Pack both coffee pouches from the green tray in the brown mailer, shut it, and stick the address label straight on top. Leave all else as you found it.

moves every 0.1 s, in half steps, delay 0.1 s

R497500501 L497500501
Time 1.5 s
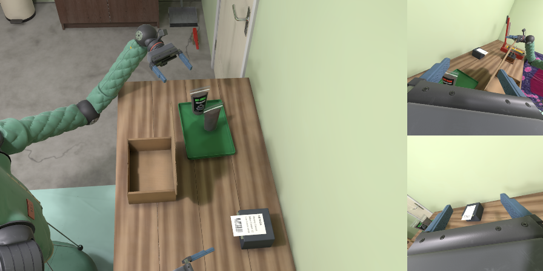C553 R530785340585514550545529416110e429849225 L490776522562519424422499437110e384867545

B498503500
B494511499
B488521497
B482532495
B476542495
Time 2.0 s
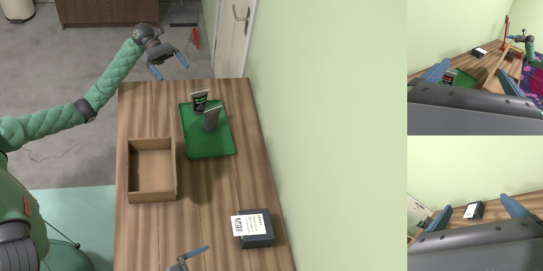C553 R525785343586514550545529415110e424849227 L486776524561519423422499437110e380867547

B472549494
B469555493
L497502501 B467559492
B467558493
B466558493
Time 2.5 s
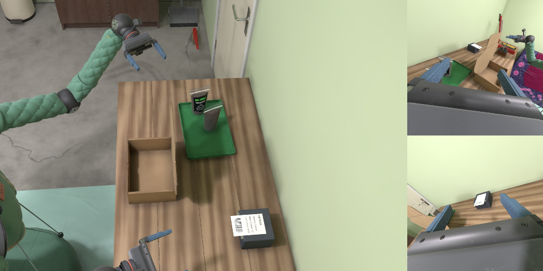C553 R496785354587514548543529414110e395849239 L462776536559519422421499439110e359867561

B469553494
B472549494
B477541495
B483532496
B488522498
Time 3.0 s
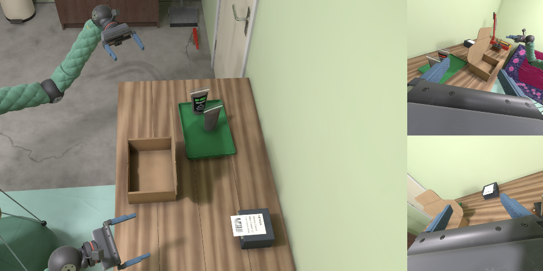C553 R471785365588514546541529413110e365849253 L440776548558519421419499441110e336867575

hold
hold
hold
hold
hold
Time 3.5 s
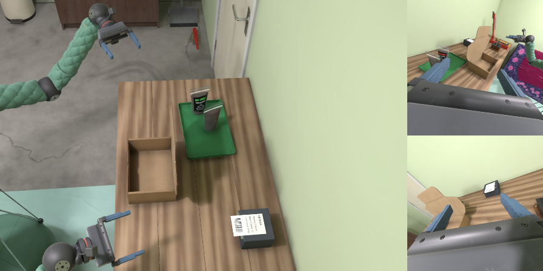C553 R468785366588514546541529413110e360849256 L437776550558519420419499441110e332867579

hold
hold
hold
Le494492510
Le473480533
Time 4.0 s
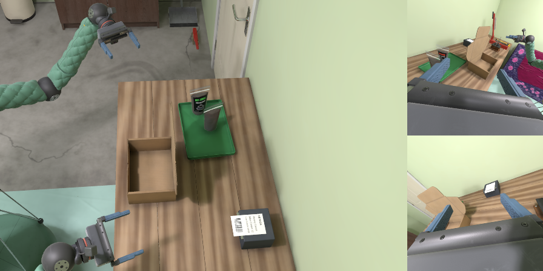C553 R467785366588514546541529413110e360849256 L437776550558519420419499441110e332867579

Le456468548
Le451460554
Le452458552
Le453456551
Le455454547
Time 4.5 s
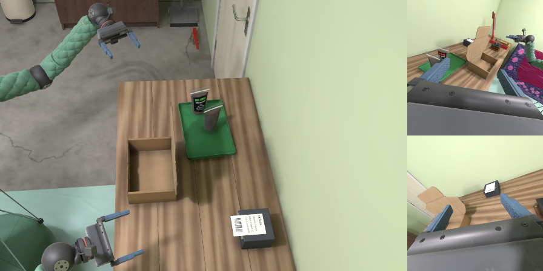C553 R467785366588514546541529413110e359849256 L437776550558519420419499441110e321859590

Le460452543
Le461448542
Le464450536
Le470452531
hold
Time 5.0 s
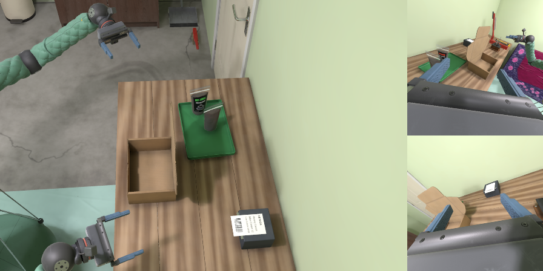C553 R467785366588514546541529413110e360849256 L437776550558519420419499441110e309847602

hold
hold
hold
hold
R509488508504504493460 L504506500494496510500
R526476518508508486460 L516514500488492523500
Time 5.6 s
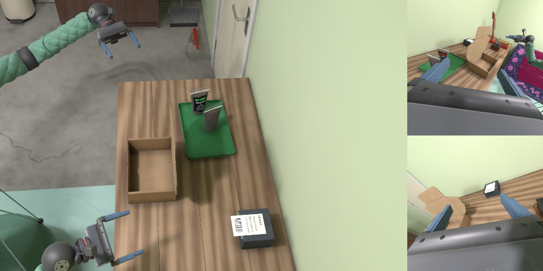C553 R467785366588513546541529413110e360849256 L437776550558519420419499441110e306844604

R549460530515512476460 L531524503482486538500
R561450538518516471460 L541532502476482546500
R570444547517510464460 L547536500470480552500
R571440560512496461477e577436512 L548538501468476556500
R570444566508484460500e568408504 L548538501467474557500
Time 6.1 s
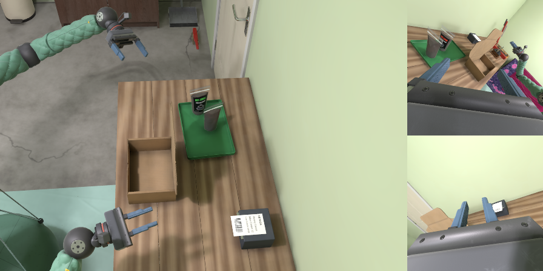C553 R483773376592486537540531414030e374842260 L447783550560526424437457436110e309839605

R551458562501474468500e550420502 L541532502472478549500
R530476554496466476500e534454506 L534528502478482540500
R521484546494462480500e529472511 L529522502481484535500
R520486545493462481500e532476513 L528522501482484533500
R514494542489460484500e533482515 L529524502479484534500
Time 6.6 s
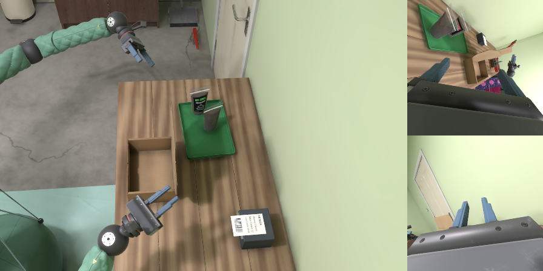C553 R494764391573466560567517428030e385828261 L458791550561534428472424441110e313832605

R507502535488462488500e528490515 L528526503480484532500
R500506531487460490500 L528526503479482534500
R498506529486460489500 L529522502480484532500
R495510527483460490500 L531524503479484534500
R490516524479460492500e533482518 L534526502480482537500
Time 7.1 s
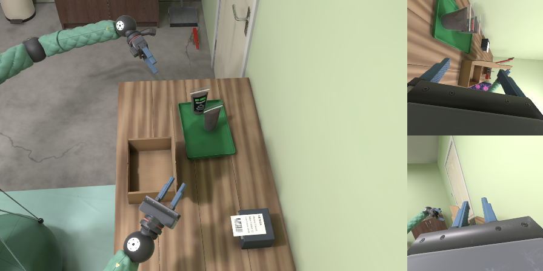C553 R497765400544468584589502455030e392825265 L466797550560539430506411455110e318829604

R483520520476460493500e534488521 L533526504480482537500
R482524517475460492500e543508533 L533526504479482539500
R485524517472464492500 L533526504478482536500
R488522516470470496500 L529524502480484532500
R485518512469476497500 L527524502483484532500
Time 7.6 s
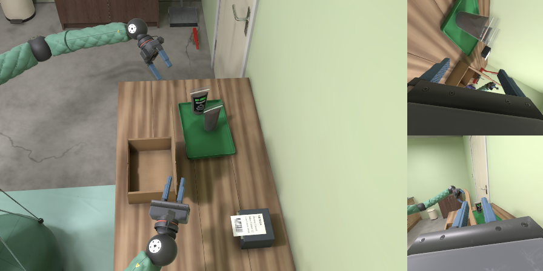C553 R495771405511487599599490488030e401823270 L476804551557545431541412476110e326824601

R487520511469478497500 L527520502484484530500
R491522511464478497500 L529522502482484533500
R494522513459482498500 L532528501478482536500
R494520513454488498500 L535528500477482538500
R494520510450492498500 L536526503479480539500
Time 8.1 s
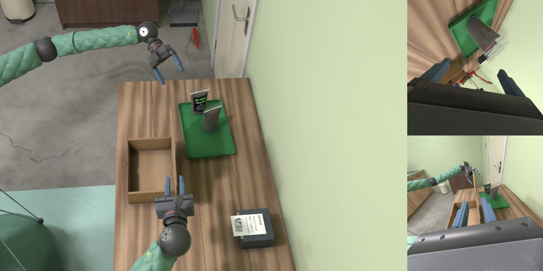C553 R493776408493518598599488510030e410819277 L484811551552550431568427498110e334821597

R496520510444494499500 L541528502476478544500
R499520509439500500500 L544534501474476550500
R502520508434504500500 L548538501472476553500
R501518505427506500500 L553538502471472559500
R502516504426508499500 L556540501472470560500
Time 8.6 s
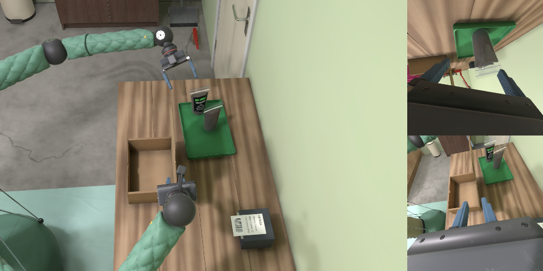C553 R494782410491565575599495516030e423813289 L496819552543555428590465528110e347816589

R501512503438508497500 L545530499480476549500
R499508502457506497500 L528522501486484534500
R496504500479502499500 L511510502492490516500
R496500500
R496500500498500499500
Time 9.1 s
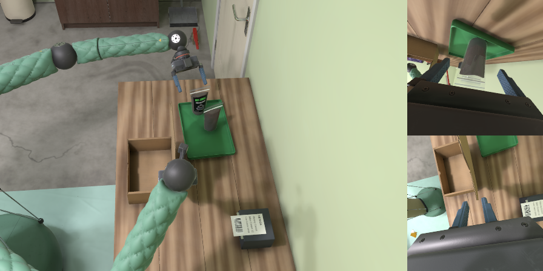C553 R494784410494589545599500512030e433805302 L505825552537557426589500545110e360811577

hold
hold
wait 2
L496500500
R495502501 L493500500
hold
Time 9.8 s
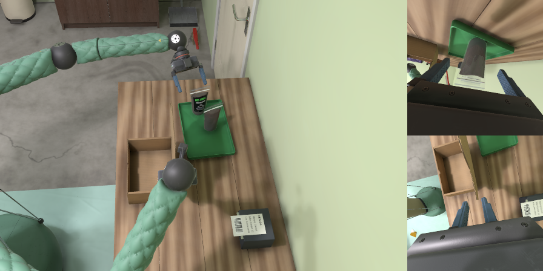C553 R494784410495589545599500512030e433805302 L505825552537557427589500545110e360812578

hold
hold
L507510485500504500500
L516524470500508500500
R497500501 L526540450502510501500
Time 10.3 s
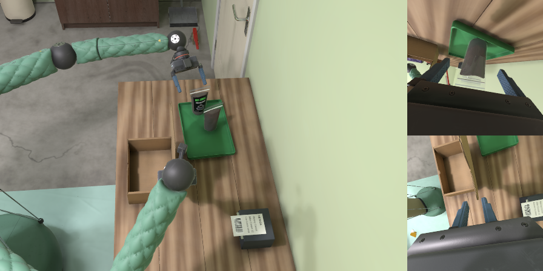C553 R494784410495589545599500512030e433805302 L505825551536557426590500544110e360812577

L530546443502510501500
L527542444
L520536451500504500485
L510528464
L506522471501500498460
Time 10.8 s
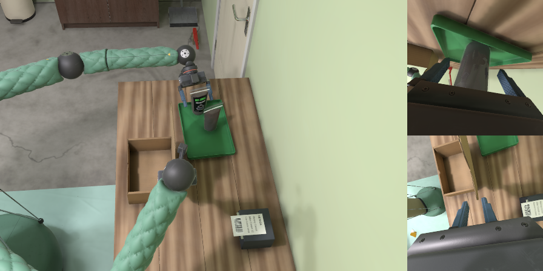C553 R494784411495589545599500512030e433805302 L513836538531558424593500538110e370814565

L503514483501498498464
L501506491500500500473
L498504496
L498504496
hold
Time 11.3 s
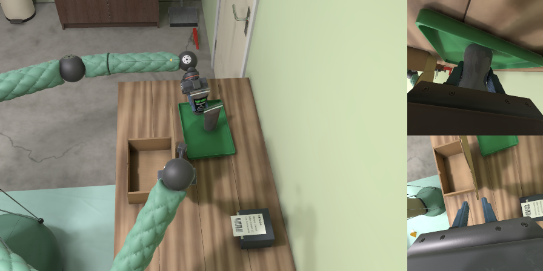C553 R494784410495589545599500512030e433805302 L514839533531558424593500537049e371816563

hold
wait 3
L497484498
L497464498
L492442498501500498500
L484432495502502497500
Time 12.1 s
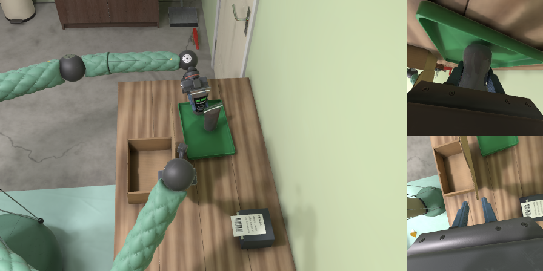C553 R494784410495589545599500512030e433805302 L515836533530558424593500537048e372814563

L468436487506504490500
L451452477509506485500
L425460469515510479500
L405464456521514473500
L383468445527520467500
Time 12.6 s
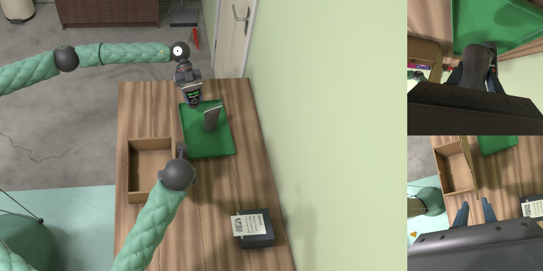C553 R494784411495589545599500512030e433805302 L505822528533560427594488533048e362811575

L374474437531522465500
L375478428535526463500
L379480419541530460500
L395482408547536458500
L408482397553540455500
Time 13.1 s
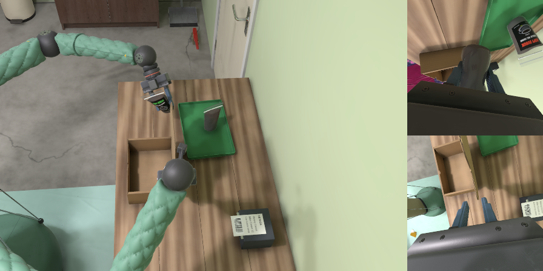C553 R494784410495589545599500512030e433805302 L475815511541568439588452505048e341808594

L432488386560544455500
L456492377565548455500
L484504368564548460500
L506512363566548465500
L531522369563542470500e603438404
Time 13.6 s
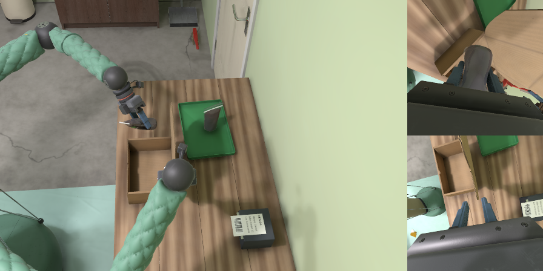C553 R494784410495589545599500512030e433805302 L461813481550577461554437444048e346795590

L548526372560538475500e606438389
L559530381555534480500e603448378
L560528391550530484500e596460374
L547522423537520490500e566472404
L530516448525512494500e546484429
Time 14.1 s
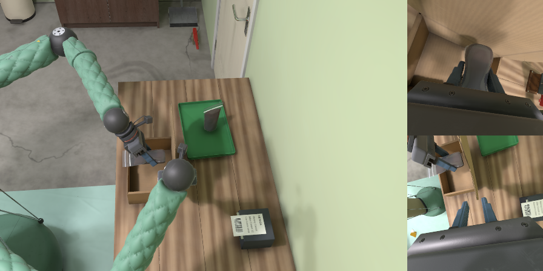C553 R494784410495589545599500512030e433805303 L473820450557580485518469407048e371780563

L513506480511504497500e521496466
Le509500485
hold
L497500501498500499500
hold
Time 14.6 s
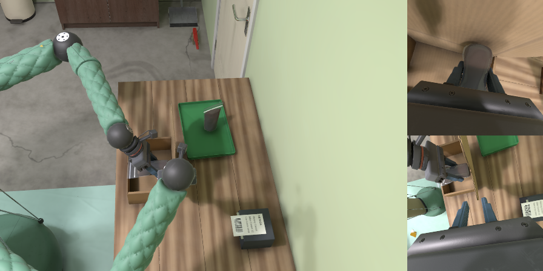C553 R494784411495589545599500512030e433805303 L478822442559580491512480403048e377777554

hold
hold
L499520502
L501542503
L503562502
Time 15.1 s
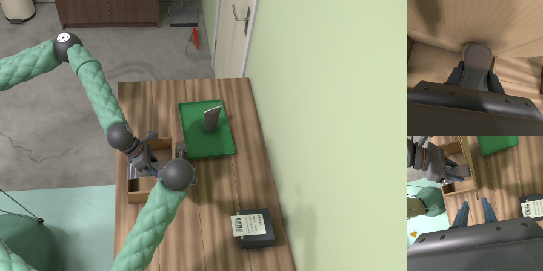C553 R494784410495589545599500512030e433805302 L478824442559580490512479403048e377778554

L503568502
L503570502e508538495
L502558501
L500546500
L498538499498500499534
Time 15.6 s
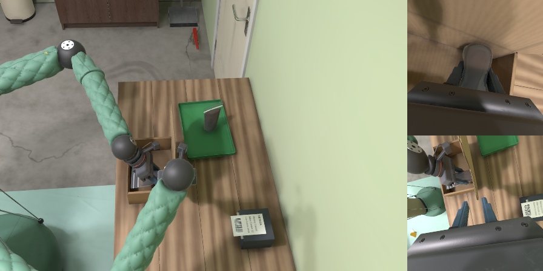C553 R494784410495589545599500512030e434805303 L479841443559580490512479403048e378787554

L499522502
hold
hold
hold
hold
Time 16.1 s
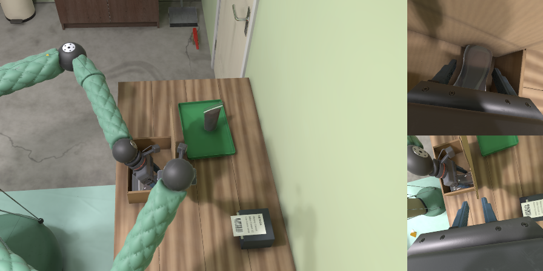C553 R494784410495589545599500512030e434805303 L480844443559580490512479403082e379790554

L496498500
L486486503
L474468505
L455442508
L442424511e479452522
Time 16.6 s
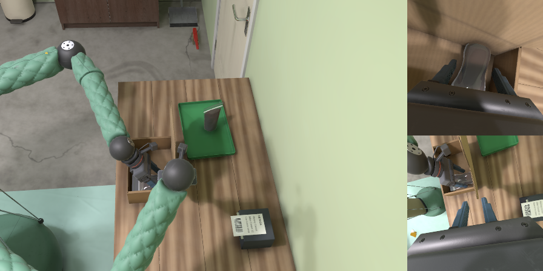C553 R494784411495589545599500512030e434805303 L476840443559580490512479403082e378789555

L437416515500498500500
L439416519497498501500
L446416530490494501500
L454412549481488500500
L469416575468480499500e437502576
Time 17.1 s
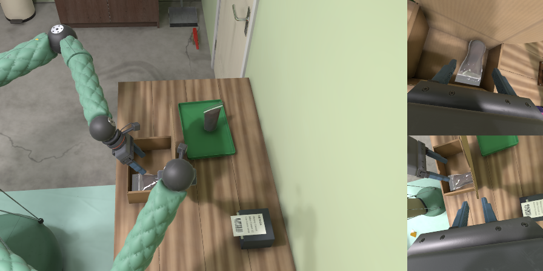C553 R494784410495589545599500512030e434805303 L462818449560579488515474405082e370777564

L484418598453472500500e424524590
L505428615443468505500
L520438620436468508528
L537444623432468515500
R497500501 L548454616431470521500
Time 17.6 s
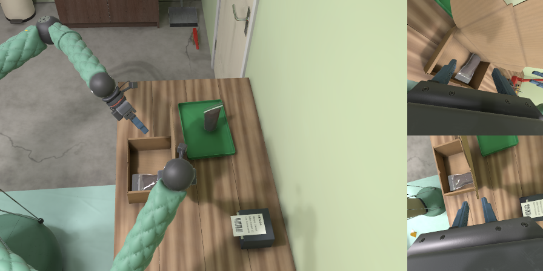C553 R494784411495589545599500512030e433805302 L462799476563571469539437433082e351784586

Re505504508 L564470614430470530500e476562523
L576488610431470535500
L587512600436468540500
L590540590441468543500
L595560579446470547500
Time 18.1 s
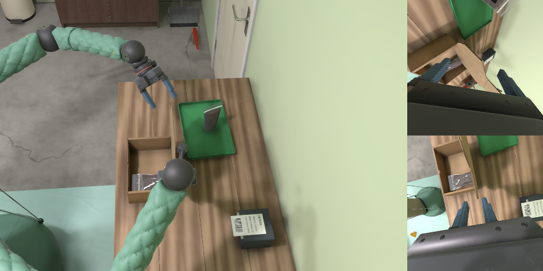C553 R494784410495589545599500512030e433806302 L481795504554563444572431491110e345800591

L594570569453470546500
L597580564456470548500
L593582559461470549500
L591582558464472548500
L584576551467474546500
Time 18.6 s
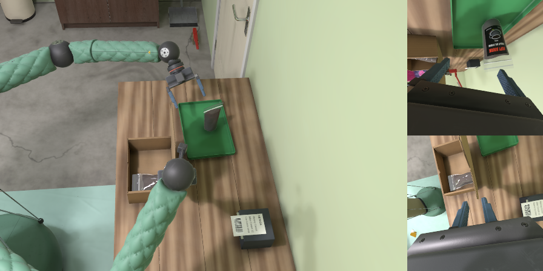C553 R494784411495589545599500512030e433805302 L506814521544559432590473534110e358811580

L561558538476480535500
L538538523486486522500
L516516512495494511500
hold
hold
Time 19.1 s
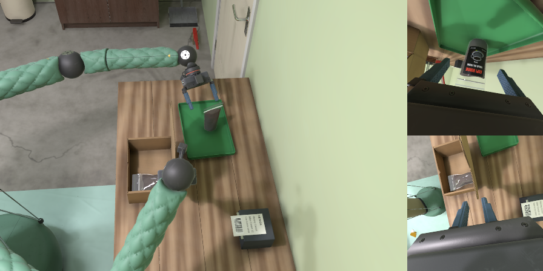C553 R494784411495589545599500512030e433805302 L518825529539557427588501548110e371812565

L498502499
hold
hold
L505510484501496498500
L513522468501492498500
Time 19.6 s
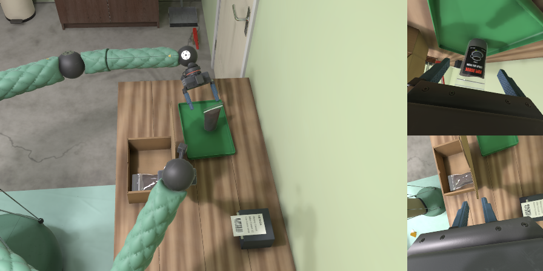C553 R494784410495589545599500512030e433805302 L519826529539557428588500548110e371811564

L524536449500490500500
L528542442500490500500
L528542442500492500500
L524534456501494498485
L519526465
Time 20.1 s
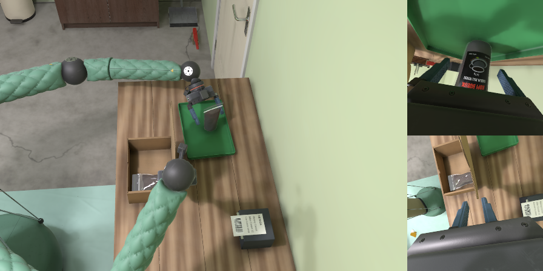C553 R494784410495589545599500512030e433805302 L526835515544558431584500554110e374815559

L513522475498500499460
L507514485498500499463
L501506494500500500473
L498502499
L498502496
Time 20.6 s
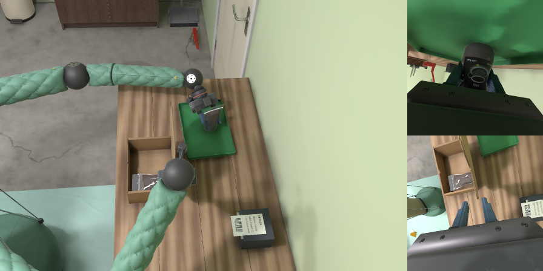C553 R494784411495589545599500512030e433805303 L529839511545557431584500555049e377817554

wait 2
L497502501
hold
L496498500
L497484498
L496466500
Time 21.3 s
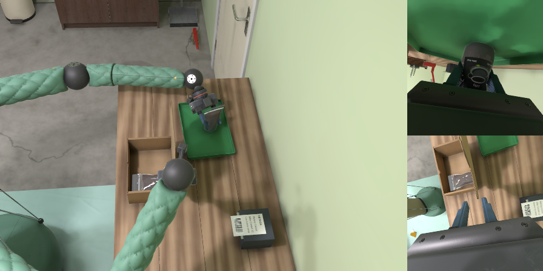C553 R494784410495589545599500512030e433805302 L529839511545557431584500555049e378817554

L494446499501500498500
L489434503502502497500
L476432504508506491500
L461440507515508488500
L444442511520512482500
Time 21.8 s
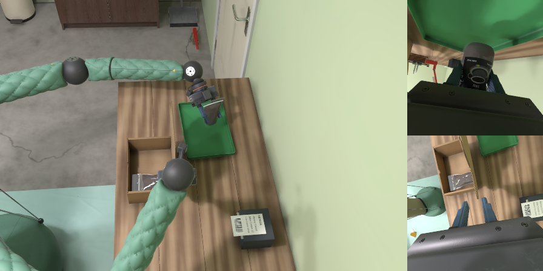C553 R494784410495589545599500512030e433805302 L527826510545558432585496553049e377811557

L433442510525518478500
L413436515533524473500
L395430515540530468500
L382426517547534465500
L377432514550538465500
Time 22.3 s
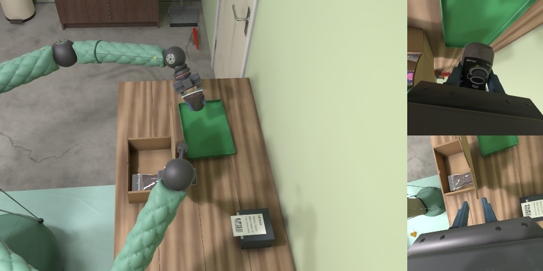C553 R494784411495589545599500512030e433805302 L508810514548565440588466533049e362803576

L373436504554540465500
L373446493558542467500
L372456471566544468500
L380472450569542472500
L397496423570538477500
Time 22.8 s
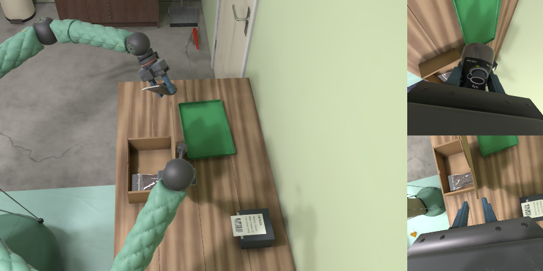C553 R494784410495589545599500512030e433805302 L477795513551575459574437478049e342789593

L417518402571536480500
L449540392572538486500
L477556392573540491500
L511570401573540495500
L539578409574542498500e601454393
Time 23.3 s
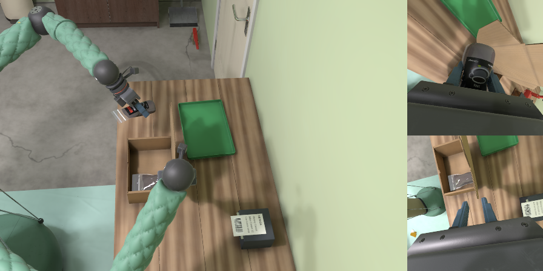C553 R494784410495589545599500512030e433806302 L460801489556583492547460421049e347773587

Re502496504 L559576426569540502500e598462386
L560572436563536508500e592472385
L546554455547526508500e568484408
L530538469531518507500
L515516488514508504500
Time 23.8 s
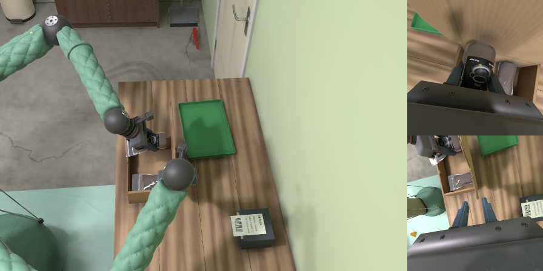C553 R494784411495589545599500512030e433804302 L473820470555581521517514402049e369764560

hold
hold
hold
L497500501
hold
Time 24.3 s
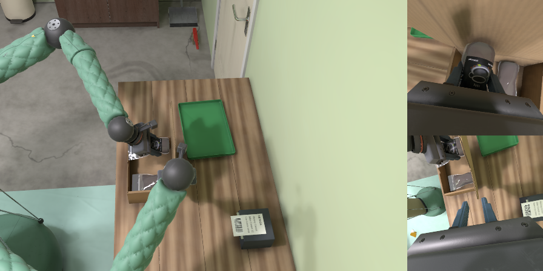C553 R494784411495589545599500512030e433805302 L475822468555580525513521403049e372763556

hold
hold
hold
hold
hold
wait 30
